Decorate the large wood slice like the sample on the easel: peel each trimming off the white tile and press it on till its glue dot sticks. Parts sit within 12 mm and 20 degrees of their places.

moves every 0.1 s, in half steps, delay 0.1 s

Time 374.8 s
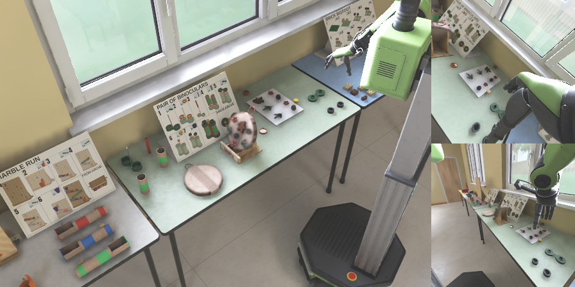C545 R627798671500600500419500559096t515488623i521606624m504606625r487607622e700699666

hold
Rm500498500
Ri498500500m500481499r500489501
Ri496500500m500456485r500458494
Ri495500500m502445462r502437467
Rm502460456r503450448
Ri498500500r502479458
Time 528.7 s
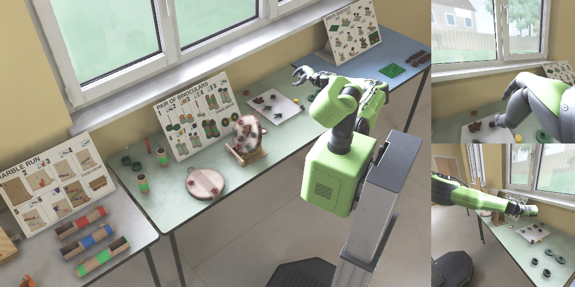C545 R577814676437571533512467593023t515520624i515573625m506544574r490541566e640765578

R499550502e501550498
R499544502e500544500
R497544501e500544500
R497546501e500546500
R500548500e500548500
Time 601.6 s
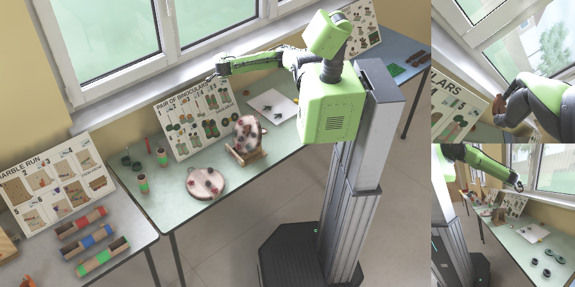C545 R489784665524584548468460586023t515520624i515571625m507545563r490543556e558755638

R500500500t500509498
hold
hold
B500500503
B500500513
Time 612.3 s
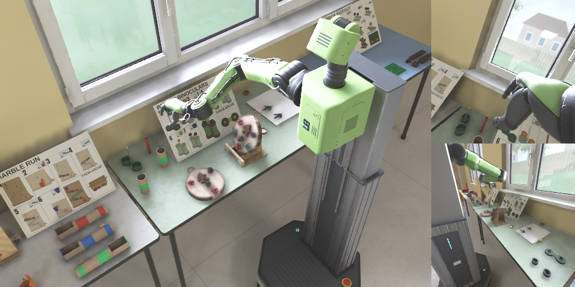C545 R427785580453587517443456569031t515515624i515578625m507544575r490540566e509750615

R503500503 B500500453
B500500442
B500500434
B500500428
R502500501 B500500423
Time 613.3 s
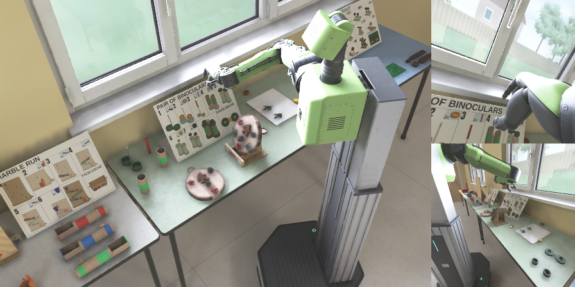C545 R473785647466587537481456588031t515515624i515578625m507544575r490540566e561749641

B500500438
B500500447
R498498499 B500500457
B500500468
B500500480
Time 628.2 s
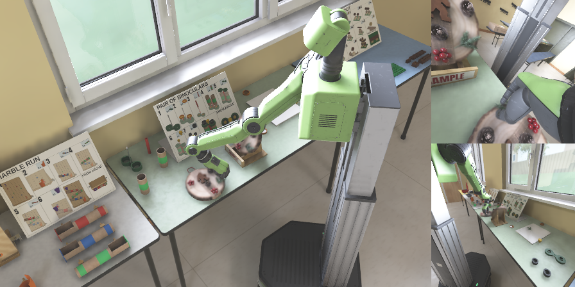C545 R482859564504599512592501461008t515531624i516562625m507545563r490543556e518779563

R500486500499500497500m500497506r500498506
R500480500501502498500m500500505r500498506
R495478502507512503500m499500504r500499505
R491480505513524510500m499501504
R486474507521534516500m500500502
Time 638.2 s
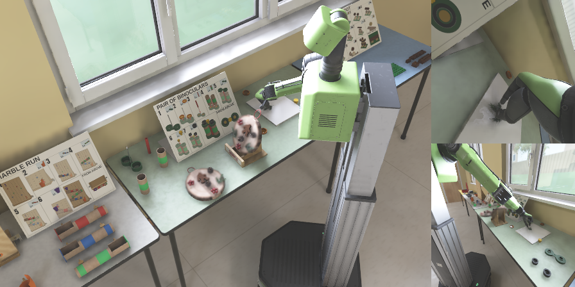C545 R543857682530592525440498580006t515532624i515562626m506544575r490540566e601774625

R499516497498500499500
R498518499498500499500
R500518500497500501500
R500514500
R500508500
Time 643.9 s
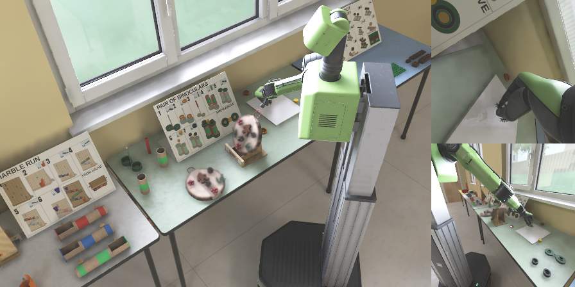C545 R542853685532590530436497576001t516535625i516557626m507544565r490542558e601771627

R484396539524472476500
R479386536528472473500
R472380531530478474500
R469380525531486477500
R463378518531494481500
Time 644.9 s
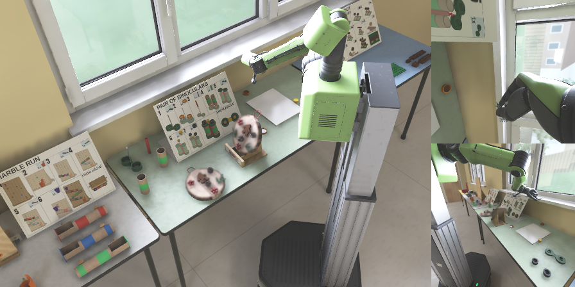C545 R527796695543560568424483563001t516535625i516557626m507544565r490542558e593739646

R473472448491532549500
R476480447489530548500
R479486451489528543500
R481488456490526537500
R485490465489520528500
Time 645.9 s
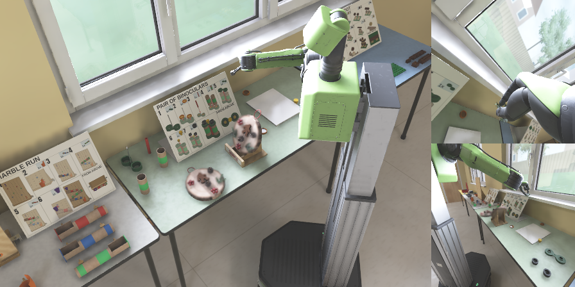C545 R517787675523587544472462588001t516535625i516557626m507544565r490542558e587757640

hold
B500500505
B500500514
B500500525
B500500535
R496500498 B500500545
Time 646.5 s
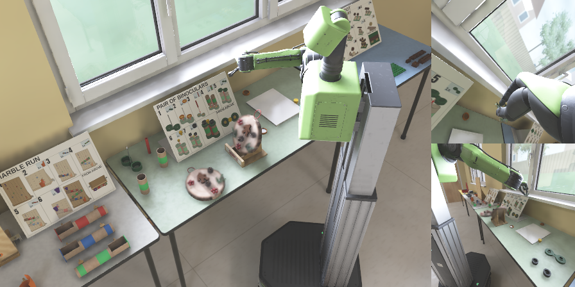C545 R511787672521587545469462587001t516535625i516557626m507544565r490542558e583757640

B500500554
B500500561
R499498497 B500500567
B500500573
B500500577
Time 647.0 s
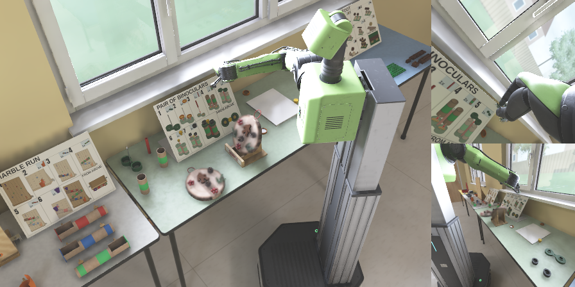C545 R482787654512587548452462579001t516535625i516557626m507544565r490542558e559757637

R499500497500498500500 B500500581
B500500582
B500500583
B500500582
B500500580
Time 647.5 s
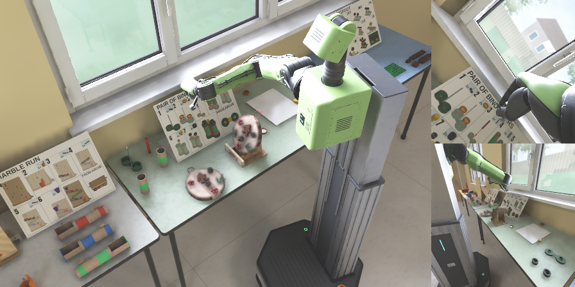C545 R448787617497587549430462561001t516535625i516557626m507544565r490542558e526757624

B500500577
B500500572
B500500566
B500500559
B500500551
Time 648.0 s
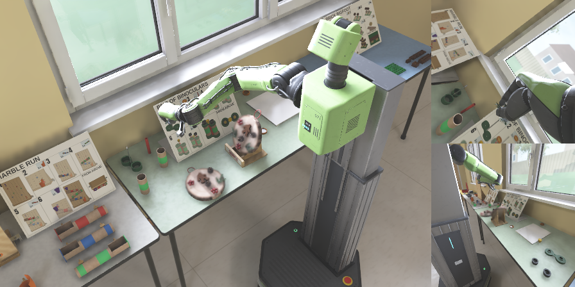C545 R427787576483587547416462540001t516535625i516557626m507544565r490542558e500757603

R501500503 B500500542
B500500532
B500500522
B500500512
R501500503499502502500
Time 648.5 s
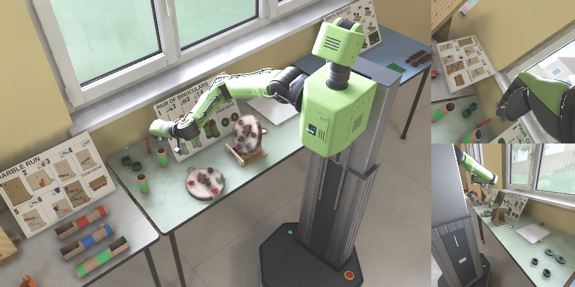C545 R420787553477587544412462528001t516535625i516557626m507544565r490542558e489757590

hold
R500500500500500500500
hold
hold
hold
R507518499495508497500
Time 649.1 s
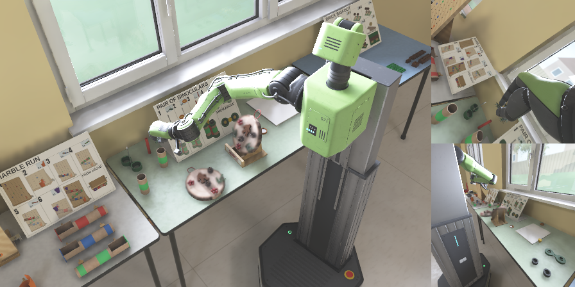C545 R420787552476587544412462528001t516535625i516557626m507544565r490542558e489757590

R516540499487516494500
R523562497482524492500
R529578498478530490500
R537592495477538487500
R543602493479544484500
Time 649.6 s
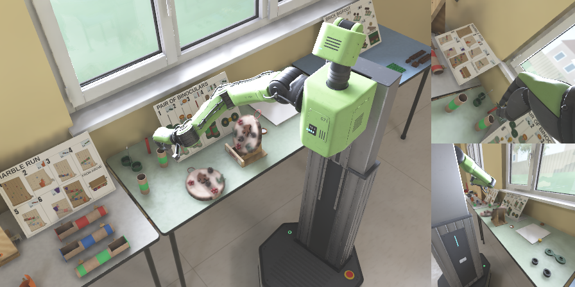C545 R425799551488593535416472546001t516535625i516557626m507544565r490542558e493766585

R545608492480546482500
R550608492484546482500
R553608491489546482500
R555604490493544481500
R553594489497540483500
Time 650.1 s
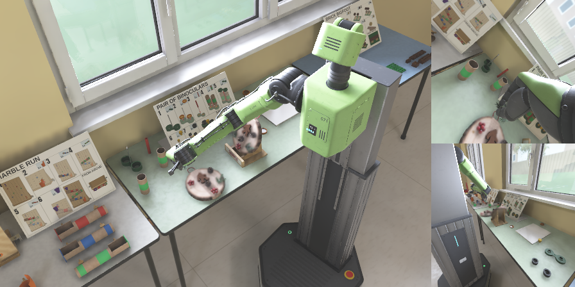C545 R439828549515597519440493580001t516535625i516557626m507544565r490542558e500782572

R547580489498534486500
R537562491501526489500
R529544494501518494500
R517524497502510496500
hold
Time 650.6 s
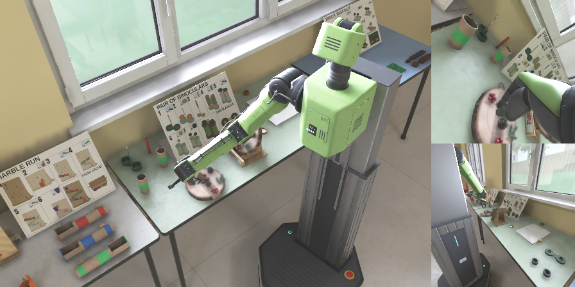C545 R450846546530595511463500593001t516535625i516557626m507544565r490542558e504789561

hold
R500500500500500500500
hold
R497502497500504500500
R495510491499510497500
R496516485499514497500
R496522485499516497500
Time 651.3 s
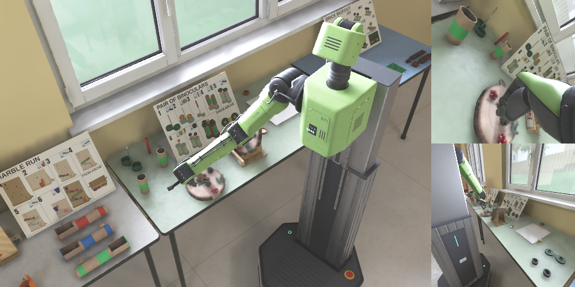C545 R451849545532594510469501595001t516535625i516557626m507544565r490542558e503790558

R495524487502518496500
R496526489502518496500
R498526490501516498500
R498522495501512498500
R499518497501508498500
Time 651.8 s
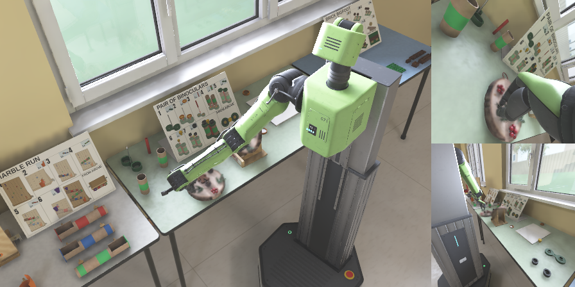C545 R450856542536593505484501599001t516535625i516557626m507544565r490542558e499789549

R499514497500506500500
R500512500500504500500
R500508500
hold
hold
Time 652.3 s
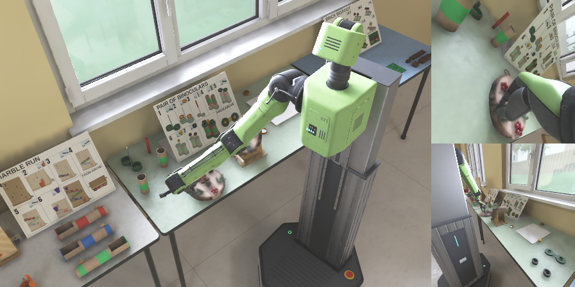C545 R450859542538593503489501599001t516535625i516557626m507544565r490542558e497788545

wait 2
Rt500504499i500497499
Rt500499500i500499500
Rt500498500i500501500
Rt500497500i500503500
Rt500496500i500504500
hold
Ri499504500
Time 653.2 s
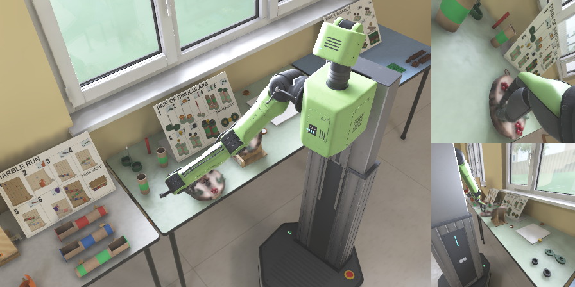C545 R450859542537593503489501599005t515532625i516560626m507544565r490542558e498788545

Ri499504500
Ri499504500
Ri500503500
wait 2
R500498500
Ri500500501
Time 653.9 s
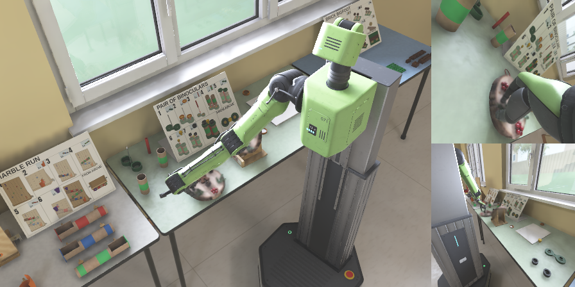C545 R450859541537593503489501599009t515530625i516564625m507544565r490542558e498788545

R500496500m500500502r500499502
R500494500t500501500i500498500m500499503r500499503
R500490500m500500502
R501482498503500499500m500500502r500499503
R501476498501496498500m500500502r500499504
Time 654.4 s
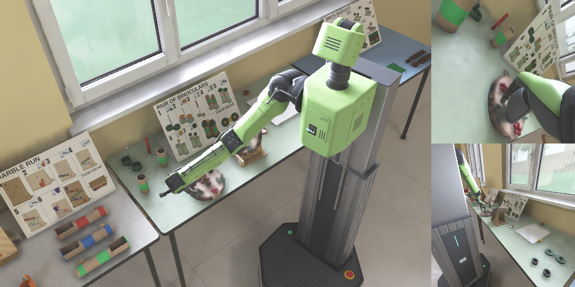C545 R450858542537593503489501599008t515531625i516564626m507543568r490541561e498788546

R500472500500492500500r500499504
R506472501497482503500m500500502r500500503
R517472501493468506500m500500502
R519480502493468506500m500500502
R511490501497482503500m499500502
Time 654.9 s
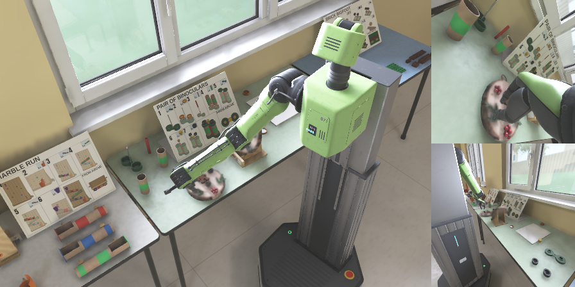C545 R452851542534594507472503596008t515531625i516563626m507543571r490540565e502790553

Rm499500502
R499502497500500500500m500500502
Rm500500502
hold
hold
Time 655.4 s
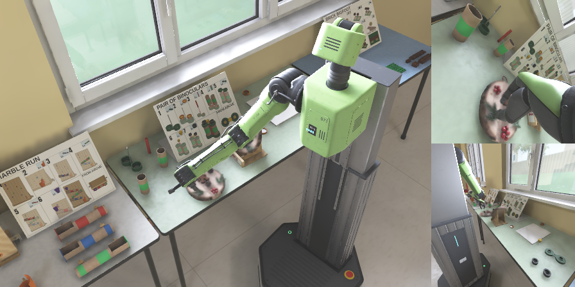C545 R453850542533594508468504595008t515531625i516563626m506543574r490540566e505791557

hold
R499500497
hold
hold
hold
R504496511501504507500t500506500i500494500
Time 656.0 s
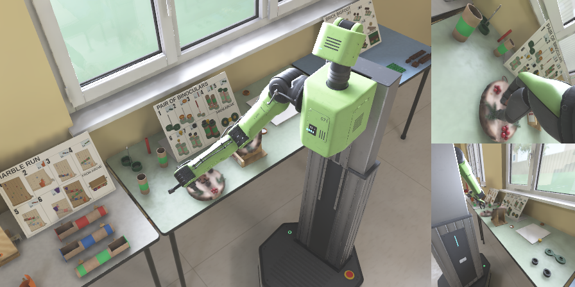C545 R453850542533594507468504595008t515531625i516563626m506543574r490540566e505791556

R511496518503508517500
R525506512501516522500t500507500i501493500
R535518496495520524500t500506500i501493500
R526528486491522524500t500506499i501494499
R511530485489520524500i500495499
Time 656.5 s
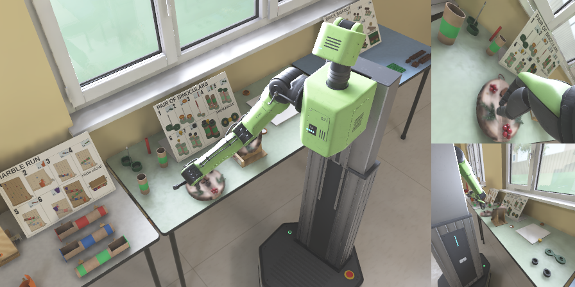C545 R457852543520598505478500597000t515538625i516556626m506543574r490540566e510792562

R502514490492514523500t500507498i501492498m500500498r500500498
R503498497494510517500t500505498i501494498m500500497r500500497
R502500501498506510500m500500497r500500497
R500510500m500500497r500500497
R500512500t500505499m500500497r500501498
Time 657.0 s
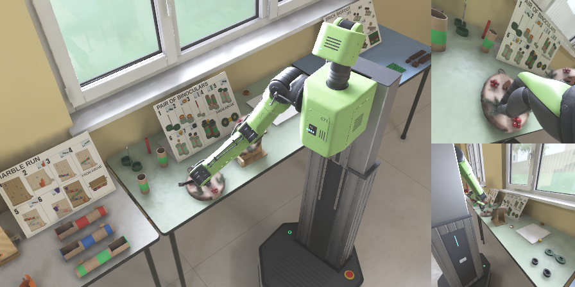C545 R458855541503600497489503599000t515541624i517552626m506543571r490540563e515793564

R501510498500500500500m500501498
R500506500
Ri501496499
R500506500501500498500
hold
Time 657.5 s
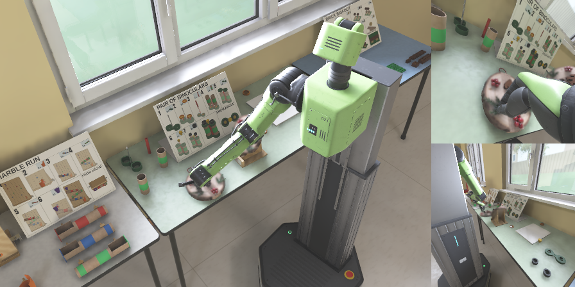C545 R457856541502600496490504599000t515541625i517552626m506544569r490541561e515793564

Rt500504498
R500504500
R501500498i500497499
R500492500
R496472505504498502500
R493452515507496503500
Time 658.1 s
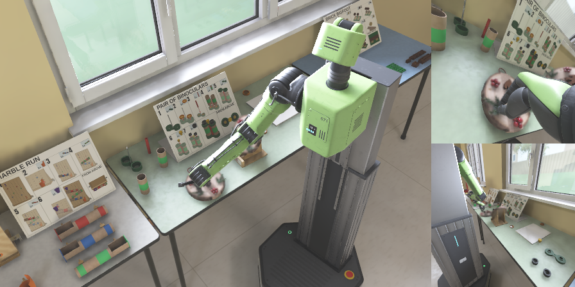C545 R457855541503600497490503599000t515541624i517552626m506544569r490541561e515793564

R496448538511490505500
R501460560513484506500
R509496575511482505500
R514532575507484503500
R514546560502488501500
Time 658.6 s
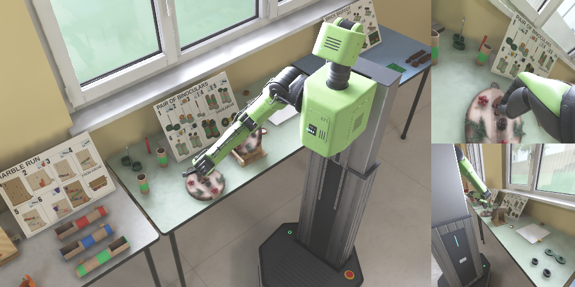C545 R458848555498600506478493597000t515541624i517552626m506544569r490541561e516788576

R512544536500492500500
R505532518498496499500
R502522505498500499500t500503499
R500514500
R498510499
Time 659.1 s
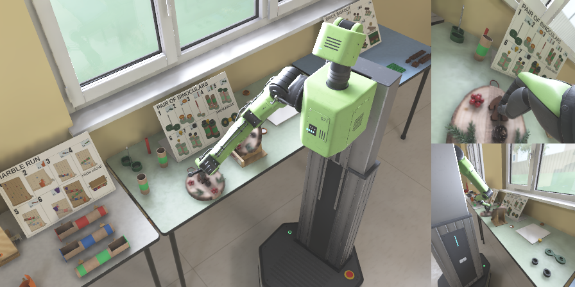C545 R459857562498600506474494596000t515541624i517552626m506544569r490541561e520787582

Rt501504498i501495498m500500499r500500499
Rm500500498
R499508502500500500500t501504499i501494498
Rt501505499r500501499
R500506500i501494498
R499502502t501505499
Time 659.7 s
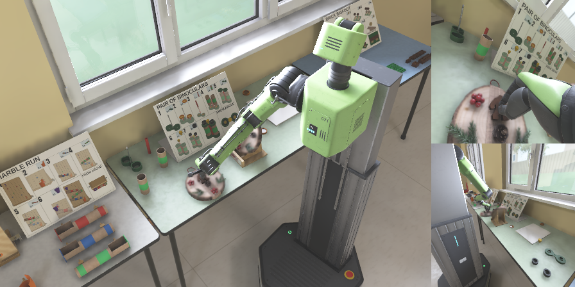C545 R459857562498600505474494596000t514542623i517553626m506544567r490542559e520787581

R500496500t501504499i501494498
R505476498504500500500t501506499i501493498
R514456493506502501500
R538450485505506498500
R562460480505510494500t501506498
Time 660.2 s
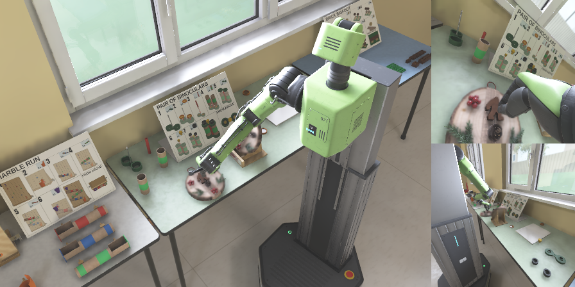C545 R461851561498600508475492596000t514542624i517552626m506544567r490542559e520786583

R577488481501512489500
R576518484499514488500
R558536489500514487500
R535540492501514487500t501504498i501495498r500499500
R514532493502512492500m500500501
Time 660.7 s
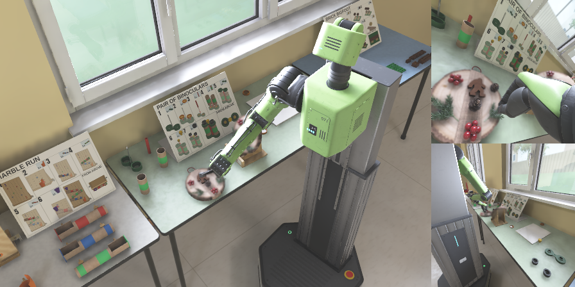C545 R479852557508599508486493599000t514542624i517552626m506544567r490542559e527789581

R504522495502510496500r500499501
R499514497501506498500i500496499r500500501
R500510500
Rt501504499
hold
